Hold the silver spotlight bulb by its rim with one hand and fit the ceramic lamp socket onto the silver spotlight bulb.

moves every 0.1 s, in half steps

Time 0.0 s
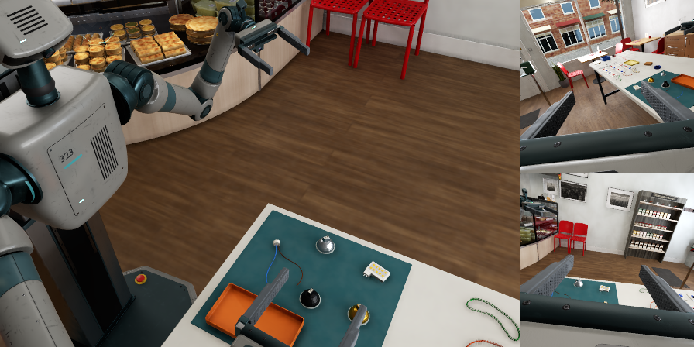C542 R521659353553509584585499447128e416699319 L517653536563516424423510437128e436718585

R496498498500500500496 L496498498500500500492
R496500503 L499502493
R498504508498498499496 L503510484502500501491
R502514519496496500500 L513524468505502503500
R503522530495494502496 L522540450510502503491
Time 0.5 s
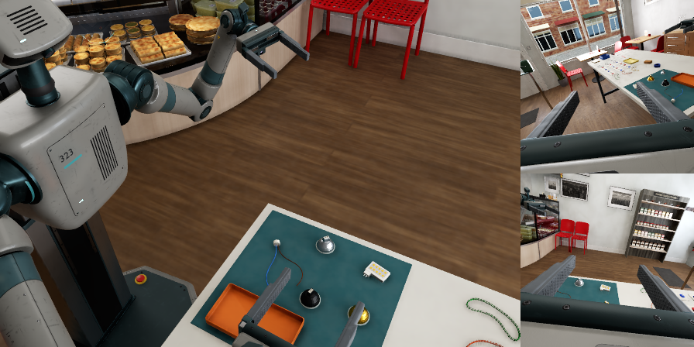C542 R521661355552510585585498448116e417699319 L518656532563518424422510438102e436718584

R505530540492494503500 L530556432513504504500
R507536550489492504496 L534566416516504508492
R509540555489490504500 L537572409516504508500
R508540557489490504496 L539576405516504508491
R508542557489490504500 L541578406517504506500
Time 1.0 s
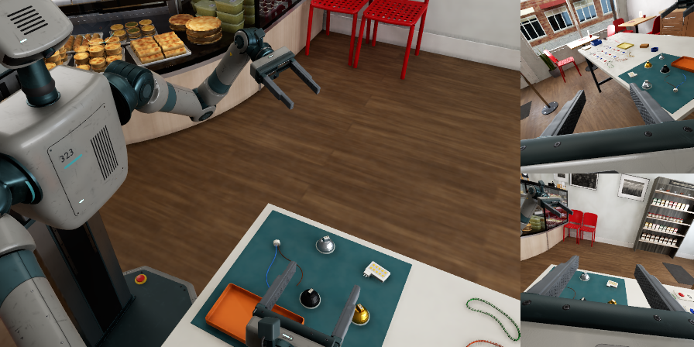C542 R523670367545518587589497454108e420700322 L528673513559531425420513442086e439719583

R508542557487490505496 L541578406519504507494
R508540557487490505500 L538576407519504507500
R507540554489490504496 L535574408518504509495
R507542554489490504500 L525570410522504510500
R507542554489490504496 L515564414526506510495
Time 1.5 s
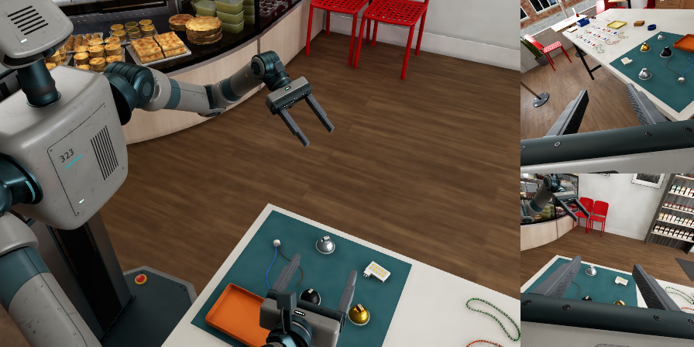C542 R526679379538527588592496461100e425701327 L536689494554544428417515447075e449714582

R507542554488490503500 L496554420530508512500
R508540557488490503497 L478546425535510515495e589442485
R508540557489490504500 L467540431539510516500e598444472
R507540554488490506496 L461538434541510517495
R507540554488490506500 L458536435541510517500
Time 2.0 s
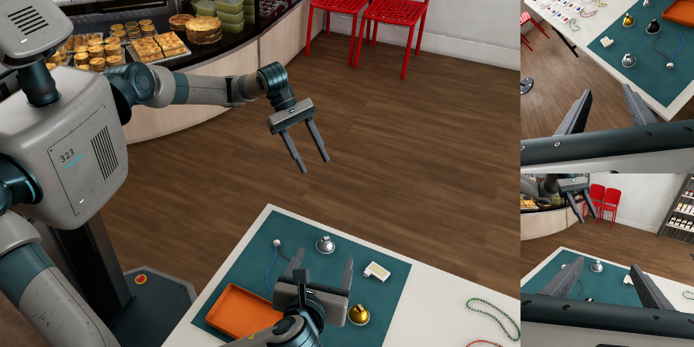C542 R528690393529537588595496470089e431701333 L531701475542570442411519459060e469702578

R507540554488490503496 L457534437540510519496
R507542554488490503500 L457532437540510519500
R507542554489490504496 L457530437541510517495e597476391
R507540554489490504500 L456530434541510517500e592458396
R507540554488492503496 L455530436541510517495e587444398
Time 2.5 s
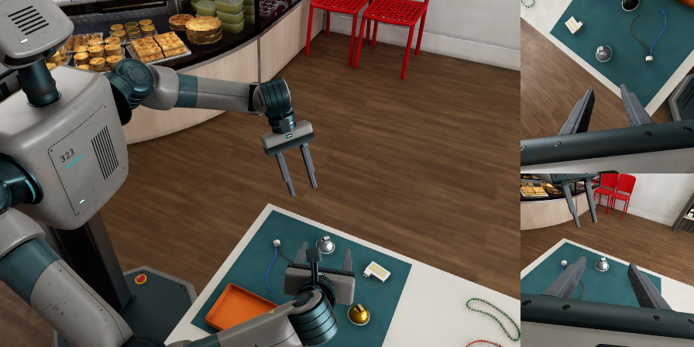C542 R531700406521546587598497479077e437700340 L522710460527590466406517471045e491696556

R507540554488492503500 L456530439540510519500e579442396
R509540555488490503496 L456528439540512519495e571442390
R509540555489490504500 L456526439540512519500e563442384
R507540554488490506496 L457526437541510517495e555438380
R507540554487492505500 L457526437541510517500e547436378
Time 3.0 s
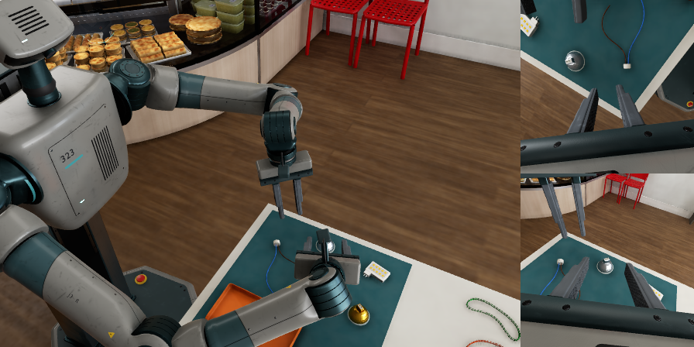C542 R533709418513553584599498486069e443698349 L514716448512599492402511483036e507683531

R507538554488490503500 L457526437541510517500e539436377
R507538550488492503500 L459524443536510517500e528442382
R505534545490492502500 L464520450532508516500e518450393
R505524536493494501500 L473514460525506512500e509460411
R502518528495496502500 L478510472518504509500e504472436
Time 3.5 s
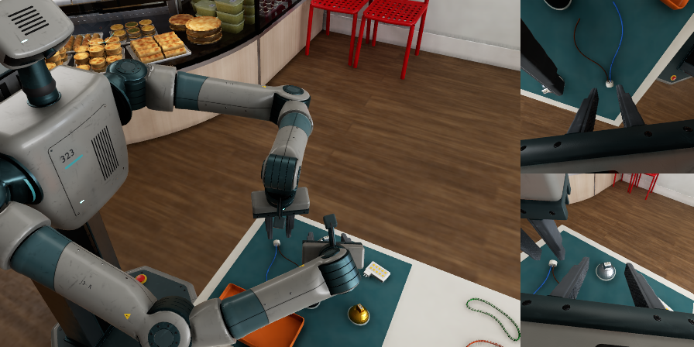C542 R535718430506560580600500493069e449695358 L505722435499598522400501492036e513670505

R499508515 L486504482509504504500e502482463
L493500492504502502500
hold
hold
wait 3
R496496500 L496498500
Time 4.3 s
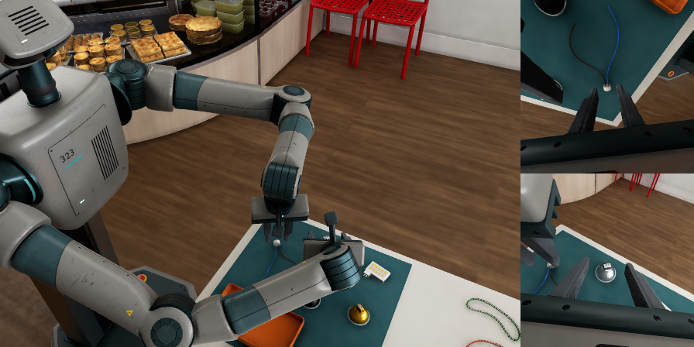C542 R535719431505561579600500493069e450695360 L504722433498597524400500493036e514667501

hold
hold
hold
R496504503500500500497 L497502501500500500497
R499512506 L497510501500500500494e502490501
R500526513498498499497 L497522501e503484504
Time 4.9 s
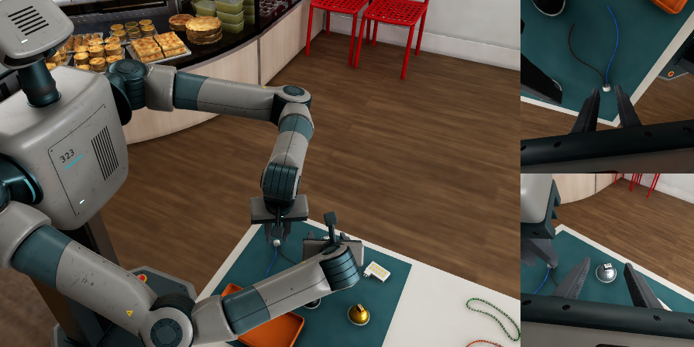C542 R535719431505561579600500493066e450696360 L504723433498597524400500493030e514667501

R500536518498498499494 L500528500498500499497e503478499
R500542518 L500532500e502484501
R501540516 L500530500e501490498
R500530513 L498524499500498500500e501492498
R497522510 L498516499e501492498
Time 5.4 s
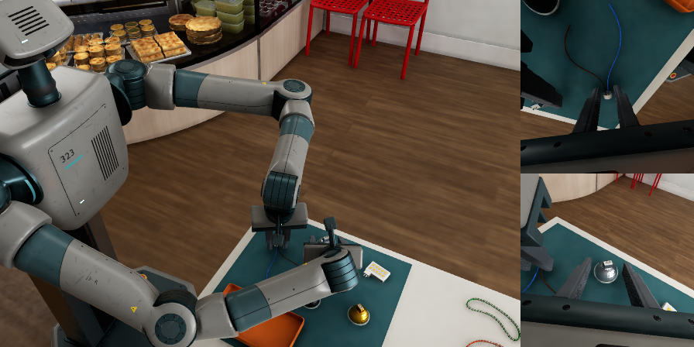C542 R536728435504562579600500494060e450698364 L504730433498597524400500493027e514663502

R497514505 L497510501e501486494
R496508503 L497506501e501488498
R497502501 Le501490498
hold
L498498499
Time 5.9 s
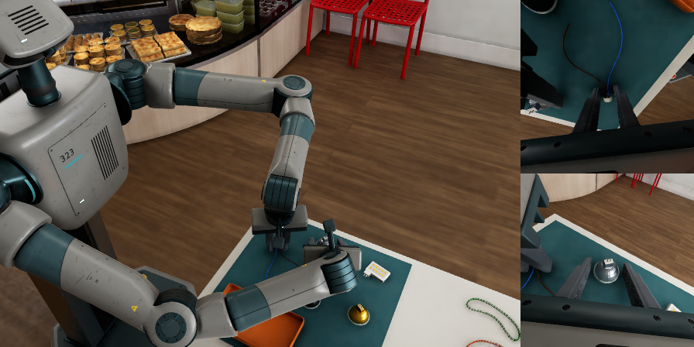C542 R536731436505562578600500494060e450699365 L504732434498597524400500492027e515660501

R498496499500500500491 L498498499500500500492
hold
hold
hold
R496498500500500500491 L496498498500500500481
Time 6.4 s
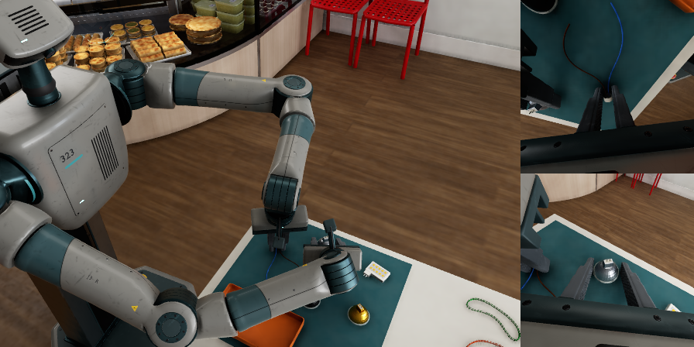C542 R536730436504562578600500494051e450699365 L504732434498597524400500492019e515660501

hold
hold
L497498501
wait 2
L498492499
L498482499
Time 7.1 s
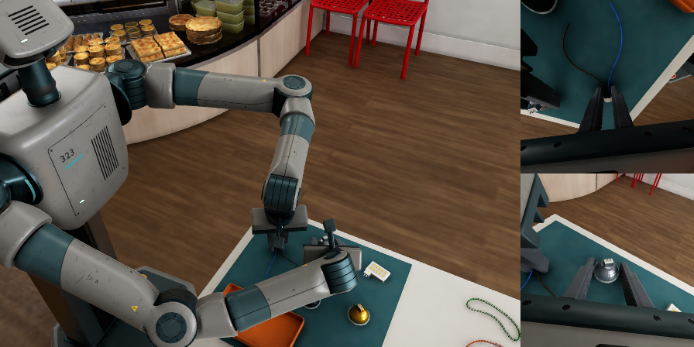C542 R536731436504562578600500494049e450699365 L504732434498597524400500492016e515660501

L500472500496500498500
L503464499493500497500
L509462500484498497500
L514462498476498495500
L521468497467496495500
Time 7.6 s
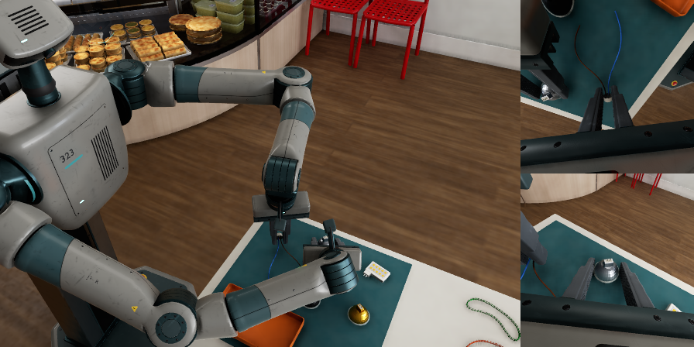C542 R536731436504562578600500494049e450699365 L506724433500599513400502491016e515657507

L526474497461496493500
L529478496457496493500
L529478496455496492500
L529478494455494492500
L531480495455494492500
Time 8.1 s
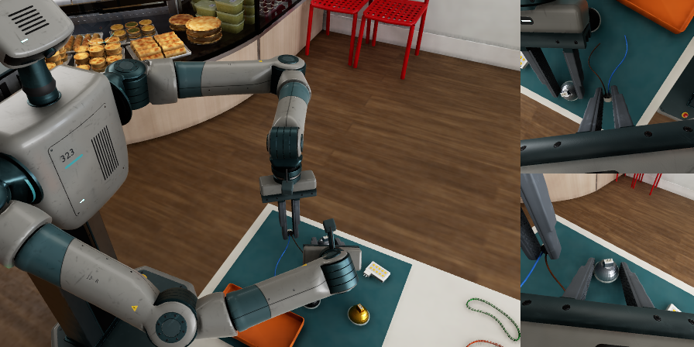C542 R536731436504562578600500494049e450699365 L513720433506598483401504487016e512659528

L531482495455496492500
L530484497453496491500
L529488496453496491500
L528492498453494491500
L530494497455494492500
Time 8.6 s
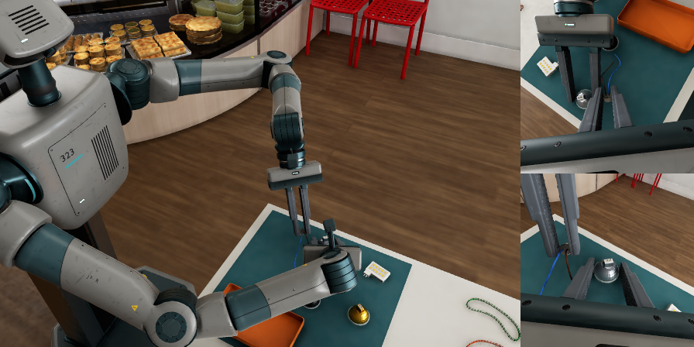C542 R536731436504562578600500494049e450699365 L520717432513586450402505482016e504667550

L529494499455496492500
L529494499455496492500e455530571
L529494499453494491500
L531494500453494491500
L530494501453494491500
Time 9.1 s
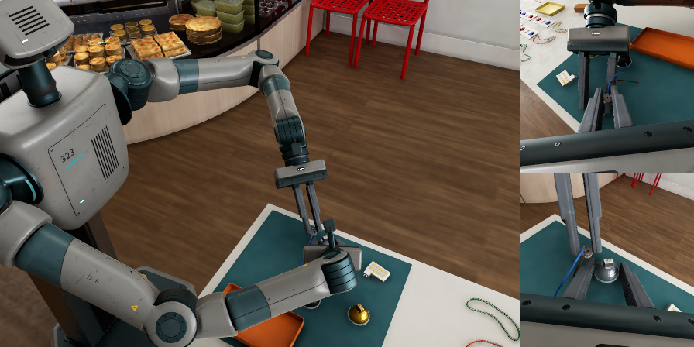C542 R536731436504562578600500494049e450699365 L528716432521562424403503476016e494674565

L530492503454496489500
L528492502456496490500
L526492501460496492500
L521492501463496493500
L517492502471496495500
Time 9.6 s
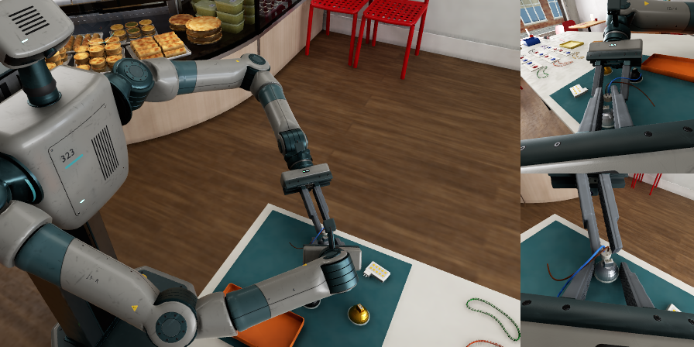C542 R536731436504562578600500494049e450699365 L535715432526530408404501473016e487681572

L510496503482496496500
L504496500490498497500
L498498499
hold
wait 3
L495498496
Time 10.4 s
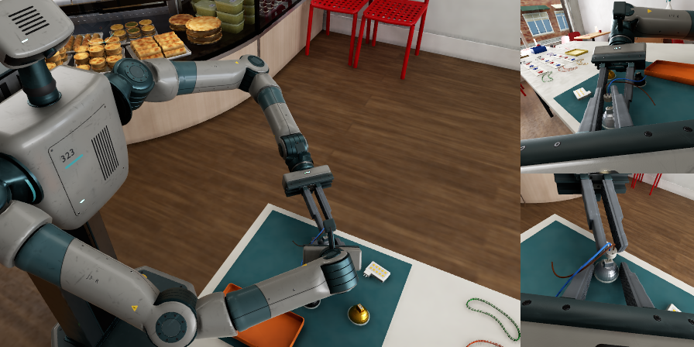C542 R536731436504562578600500494049e450699365 L536715433528524407404500471016e486683573

L494496495
hold
L493496497
hold
hold
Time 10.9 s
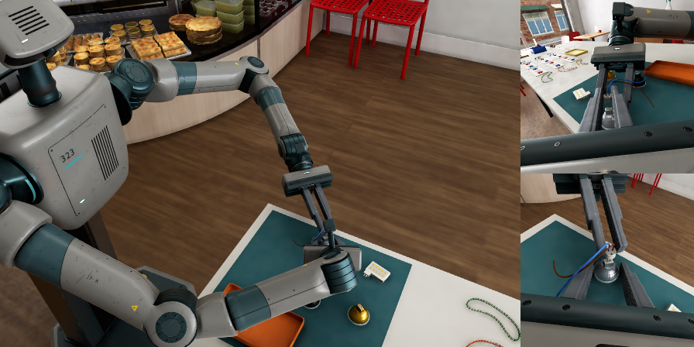C542 R536731436504562578600500494049e450699365 L536714432528524407404500471016e485684573

hold
L496502498499500502500
L497506501
L497508501498500504500
L496510503
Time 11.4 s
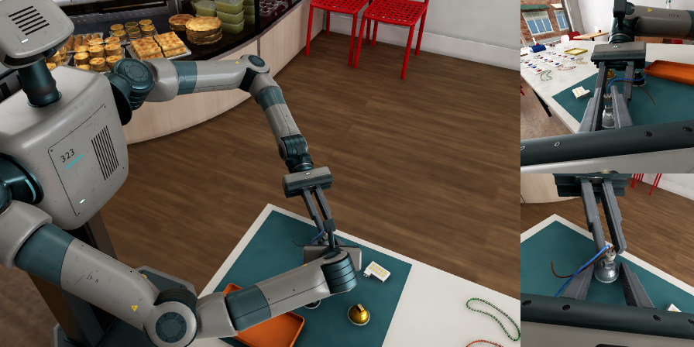C542 R536731436504562578600500494049e450699365 L536716433527523407404498471016e486682573

L497510501
L497508501
hold
hold
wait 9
L495500497
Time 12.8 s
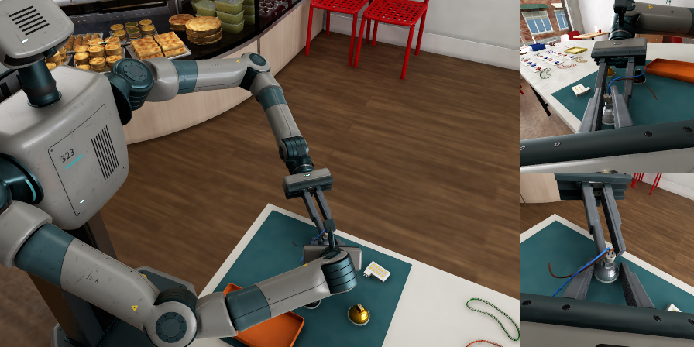C542 R536731436504562578600500494049e450699365 L536718433527523407404498472016e487681572

hold
L495502497
L496504498
hold
L495506497
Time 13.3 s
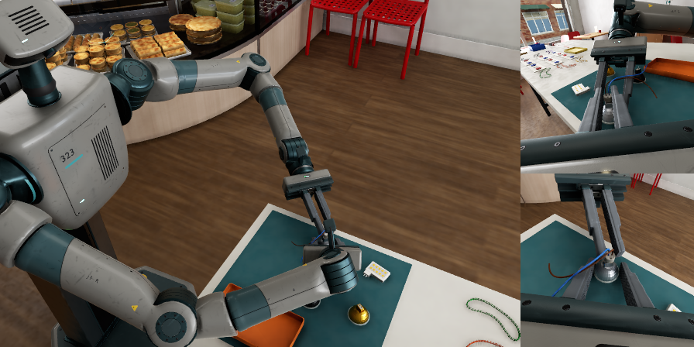C542 R536731436504562578600500494049e450699365 L536718433527523407404498472016e487680572

L495506497
L495508497
L496498498
hold
hold
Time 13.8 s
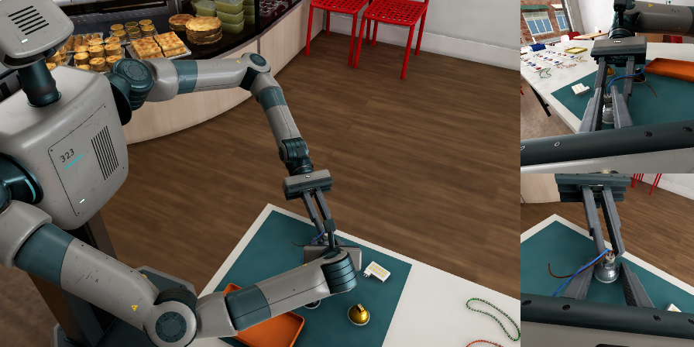C542 R536731436504562578600500494049e450699365 L536719433527523407404498472016e487680572

hold
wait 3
L495502497
L495504497
L495506497
L495508497
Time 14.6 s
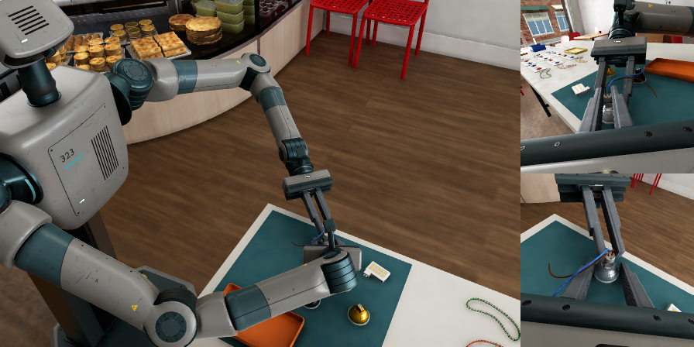C542 R536731436504562578600500494049e450699365 L536719433527522407404498471016e487681572

L495512497
L495514497
L495516497
L496516498
L496518498
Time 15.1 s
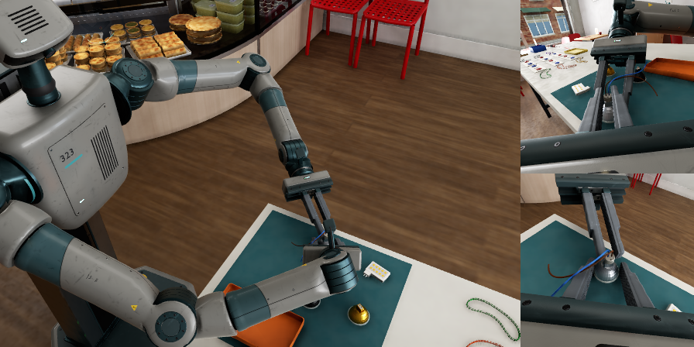C542 R536731436505562578600500494049e450699365 L536720433527522406404498472016e487681572

L496518498
L496516498
L496520498
L496522498
R498498499500500500500 L496498498502500501500
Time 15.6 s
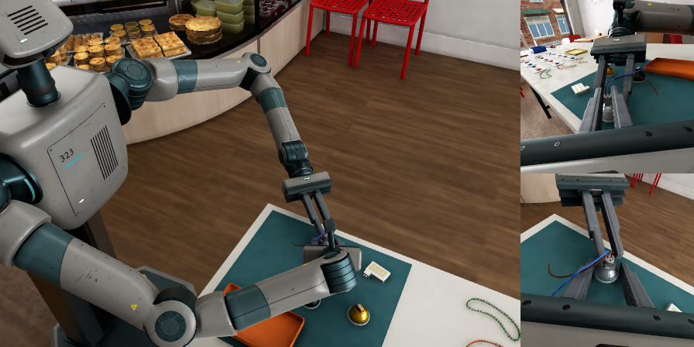C542 R536731436505562578600500494049e450699365 L536720433528521406404499472016e487680572

L496498498504500502500
hold
hold
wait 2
L495500497504500502500
L495498497
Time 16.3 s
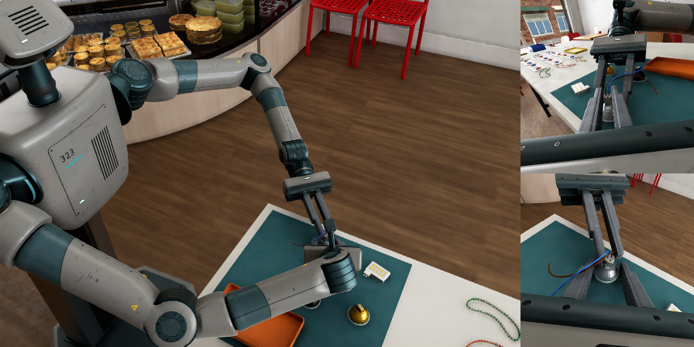C542 R536731436504562578600501494049e450699365 L536720433527523406404498472016e487680572

hold
L495496497
L495494497
hold
L495492497
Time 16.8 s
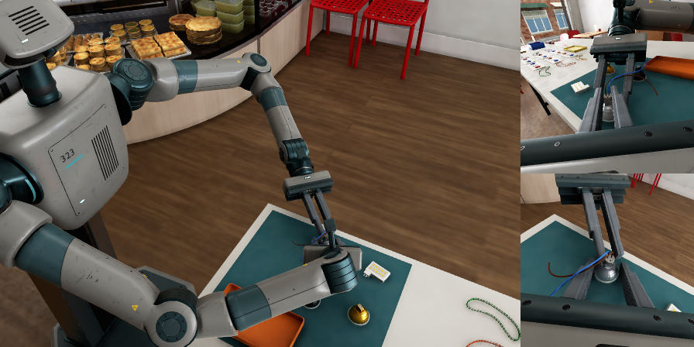C542 R536731436504562578600501494049e450699365 L537720433527524407404498472016e487680572

hold
R496498498 L495498497
L495498497
hold
hold
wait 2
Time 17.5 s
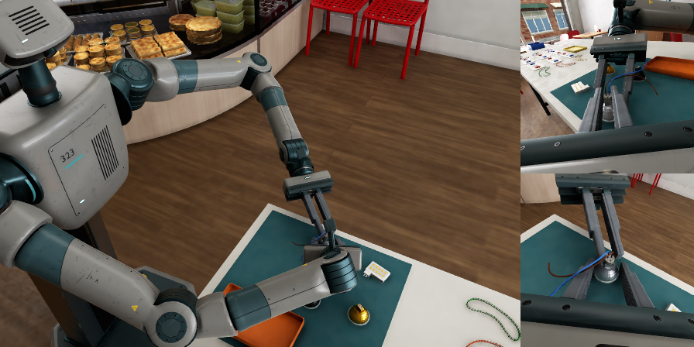C542 R536730436505562578600501494049e450699365 L537720433527524407404498472016e487680572

R497498501500500500510
R497498501500500500504
R497496501500500500503
hold
R496496498 L495498497
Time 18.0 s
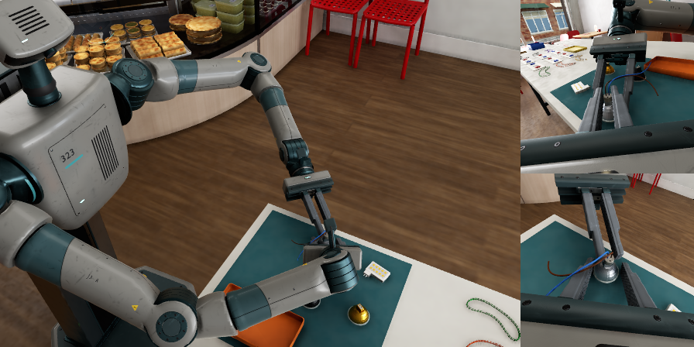C542 R536730436504562578600501494053e450699365 L537720433527524407404498472016e487680572

hold
R496498498
hold
R496498498500500500504
R497496496
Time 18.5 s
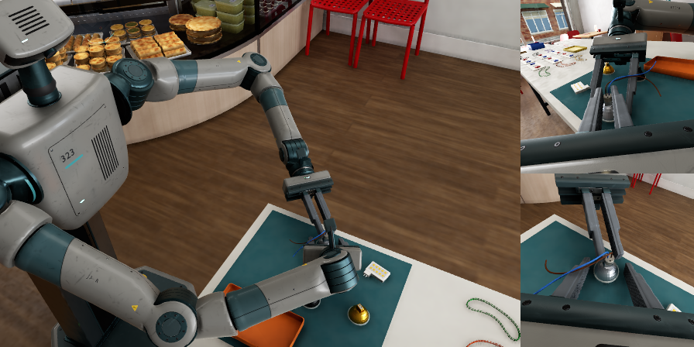C542 R536731436504562578600501494066e450699365 L536720433527524407404498472016e487680572

R497492492
R498482481
R497470470
R500458453 L495498497
R502452441 L495498497500500500505
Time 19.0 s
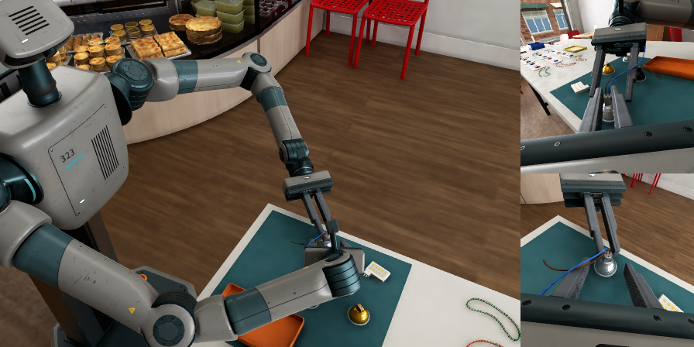C542 R537725430504562578600501494066e450697362 L536720433527524407404498472016e487680572

R507448426
R513444413 L496498498500500500510
R517444404 L496498498500500500508
R519444400 L496496498500500500506
R516448410 L494496499
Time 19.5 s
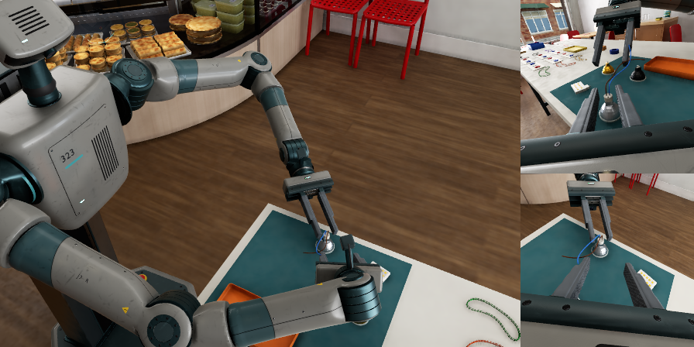C542 R541713409504562578600501494066e452685355 L537720433527524407404498472032e488679572

R513456426 L492496503
R507470452 L490492517
R502484472 L486488533
L483478549
R497496496 L477472562
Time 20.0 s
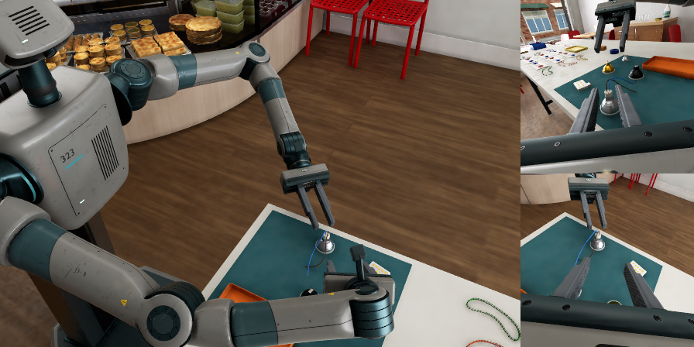C542 R543708401504562578600501494066e455676354 L535718439527524407404498472032e486673576

R496496498 L472464571
L472462573
L475466561
L481472544
L489484523
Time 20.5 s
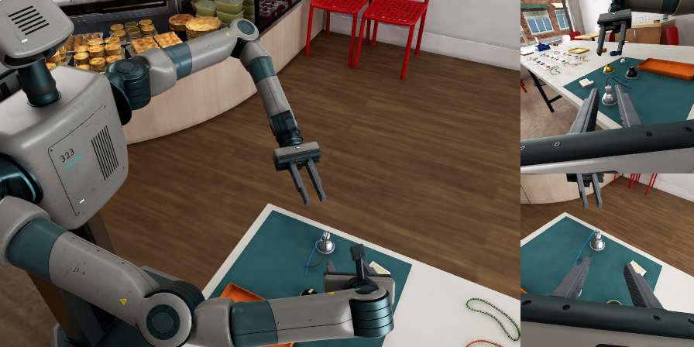C542 R542708401504562578600501494066e455676354 L530710455527524407404498472032e478659587

hold
hold
hold
hold
hold
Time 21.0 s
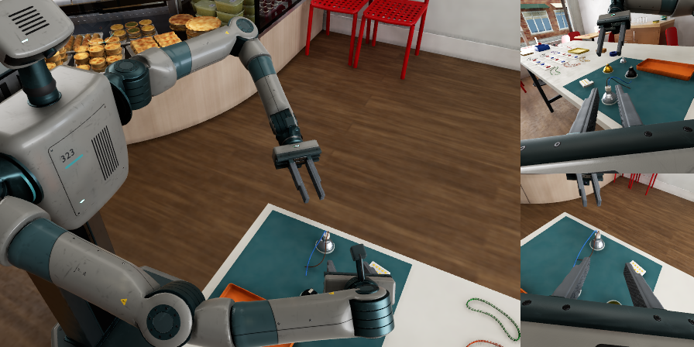C542 R543708401504562578600501494066e455676354 L530710455527524407404498472032e477657587

hold
R494498499
L498498499
hold
hold
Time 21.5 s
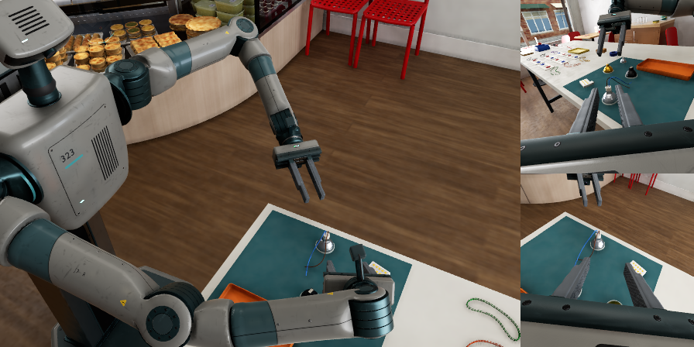C542 R542708401504562578600501494066e455676353 L530710455527524407404498472032e477657587

hold
hold
hold
hold
hold
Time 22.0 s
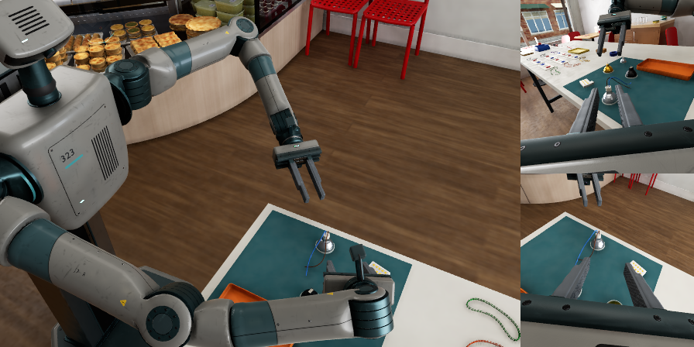C542 R542708401504562578600501494066e455676353 L530710455527524407404498472032e477657587

hold
hold
hold
hold
hold
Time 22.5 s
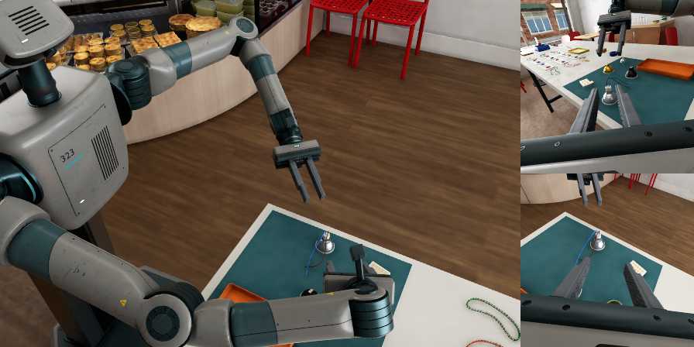C542 R542708401504562578600501494066e455676353 L530710455527524407404498472032e477657587

done
